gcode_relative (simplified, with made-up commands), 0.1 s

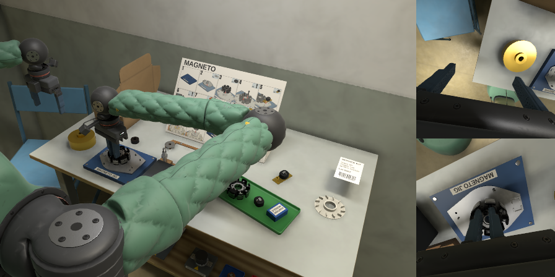R 575 136 61, -1 0 -100, 20 98 0, 13. L 603 436 150, 0 0 -100, 0 -100 0, 110. Base. Camera -134 -546 818, 73 34 -59, 43 -90 2

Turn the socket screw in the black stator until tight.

T1 G91 G1 X-0.2 Y0.2 Z1.7 A-0.1 B0.0 C2.7 S21.1
